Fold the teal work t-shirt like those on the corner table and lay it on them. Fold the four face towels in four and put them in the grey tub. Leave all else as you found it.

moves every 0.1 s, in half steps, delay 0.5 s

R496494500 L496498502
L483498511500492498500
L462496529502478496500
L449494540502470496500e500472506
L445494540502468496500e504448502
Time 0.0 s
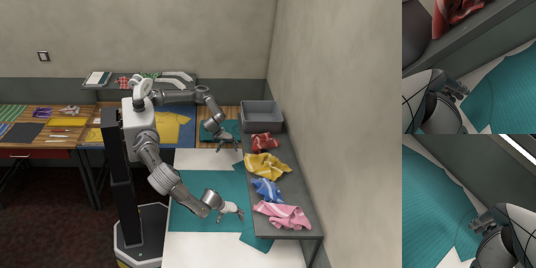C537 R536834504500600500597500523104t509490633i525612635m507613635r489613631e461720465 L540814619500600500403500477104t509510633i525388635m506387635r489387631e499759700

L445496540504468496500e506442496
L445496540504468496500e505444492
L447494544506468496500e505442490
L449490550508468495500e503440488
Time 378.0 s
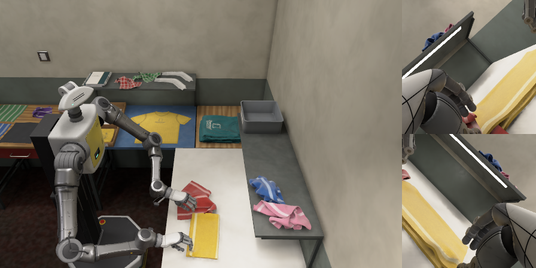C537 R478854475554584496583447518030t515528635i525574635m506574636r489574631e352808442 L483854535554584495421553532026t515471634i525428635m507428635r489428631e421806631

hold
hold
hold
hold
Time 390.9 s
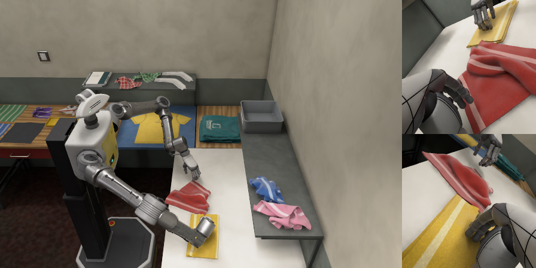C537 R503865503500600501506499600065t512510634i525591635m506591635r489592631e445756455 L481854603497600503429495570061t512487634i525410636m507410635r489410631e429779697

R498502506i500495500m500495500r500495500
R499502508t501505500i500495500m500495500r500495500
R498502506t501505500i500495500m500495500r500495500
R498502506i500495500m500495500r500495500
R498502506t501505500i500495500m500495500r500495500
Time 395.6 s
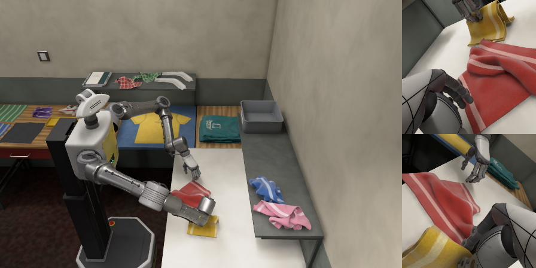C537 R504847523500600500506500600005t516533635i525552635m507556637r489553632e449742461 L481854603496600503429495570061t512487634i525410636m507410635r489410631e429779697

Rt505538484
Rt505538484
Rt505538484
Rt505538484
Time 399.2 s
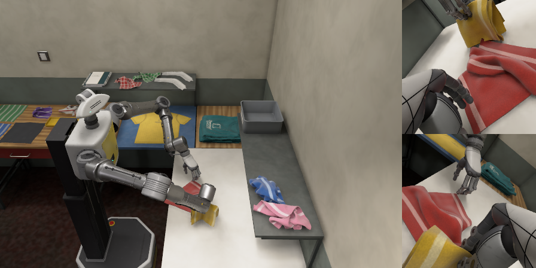C537 R504837534500600500506500600005t516533635i525552635m507556637r489553632e451734467 L482855602496600503429495570061t512487634i525410636m507410635r489410631e429779697

Rt505538484
R498496500t505538484
Rt505538484
R498494500t505538484
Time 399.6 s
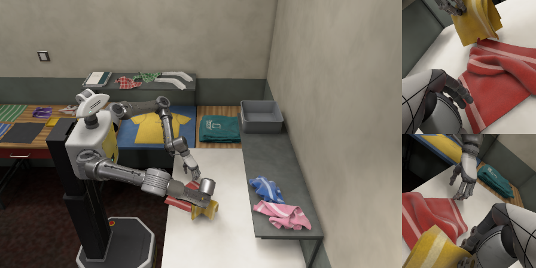C537 R504832537500600500506500600005t516533635i525552635m507556637r489553632e451730468 L481854603497600503429495570061t512487634i525410636m507410635r489410631e429779697

Rt505538484
Rt505538484
Rt505538484
Rt505538484
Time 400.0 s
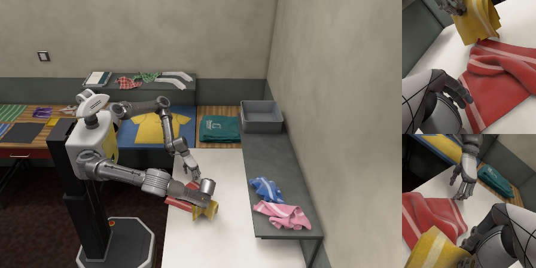C537 R504832537500600500506500600005t516533635i525552635m507556637r489553632e451730468 L481855603497600503429495570061t512487634i525410636m507410635r489410631e429779697

Rt505538484
Rt505538484
Rt505538484
Rt505538484
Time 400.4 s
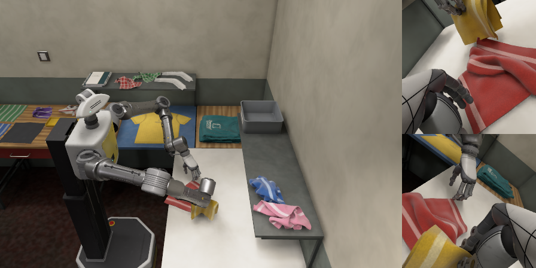C537 R504831537500600500506500600005t516533635i525552635m507556637r489553632e451729468 L481855603497600503429495570061t512487634i525410636m507410635r489410631e429779697

Rt505538484
Rt505538484
Rt505538484
Rt505538484
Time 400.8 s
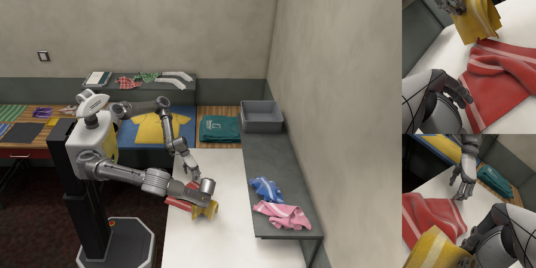C537 R504831537500600500506500600005t516533635i525552635m507556637r489553632e451730468 L481855603497600503429495570061t512487634i525410636m507410635r489410631e429779697

Rt505538484
Rt505538484
Rt505538484
Rt505538484
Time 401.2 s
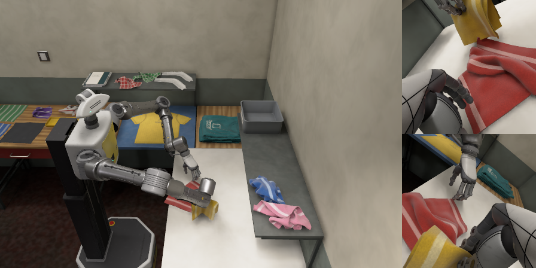C537 R504831537500600500506500600005t516533635i525552635m507556637r489553632e451730468 L481855603497600503429495570061t512487634i525410636m507410635r489410631e429779697

Rt505538484
Rt505538484
Rt505538484
Rt505538484
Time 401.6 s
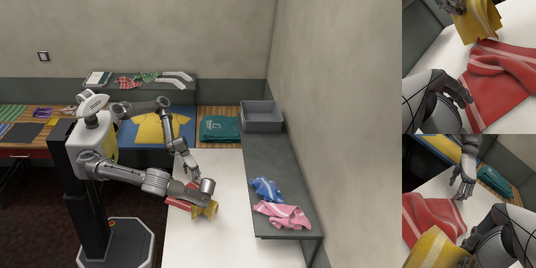C537 R504831537500600500506500600005t516533635i525552635m507556637r489553632e451730468 L481855603497600503429495570061t512487634i525410636m507410635r489410631e429779697

Rt505538484
Rt505538484
Rt505538484
Rt505538484
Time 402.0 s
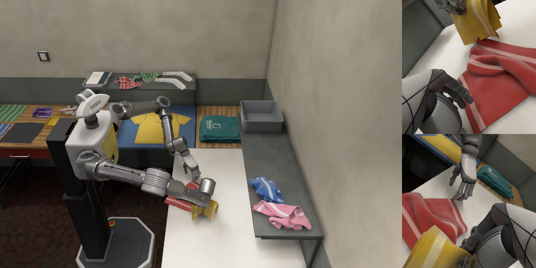C537 R504831537500600500506500600005t516533635i525552635m507556637r489553632e451730468 L481855603497600503429495570061t512487634i525410636m507410635r489410631e429779697

Rt505538484
Rt505538484
Rt505538484
Rt505538484
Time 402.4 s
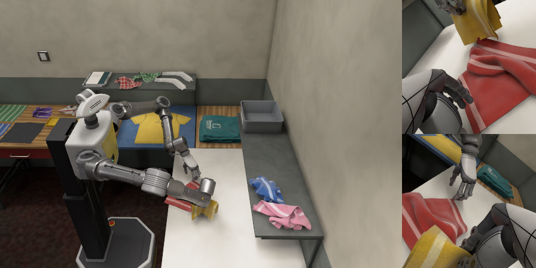C537 R504831537500600500506500600005t516533635i525552635m507556637r489553632e451730468 L481855603497600503429495570061t512487634i525410636m507410635r489410631e429779697

Rt505538484
Rt505538484
R498500496508500499500t505538484
R497500490522500498500t505538484
R497502484530500498500t505538484
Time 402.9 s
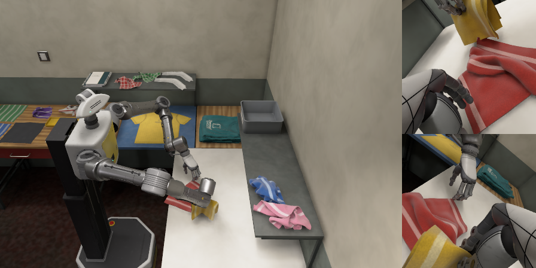C537 R504831537500600500506500600005t516533635i525552635m507556637r489553632e451730468 L481855603497600503429495570061t512487634i525410636m507410635r489410631e429779697

R497504482532500498500t505538485e481562453
R497504484532500500500t505538485e479566457
R497504486534500500500t505537485e479570461
R497506486534500498500t505537485
R497506488534500498500t505537485
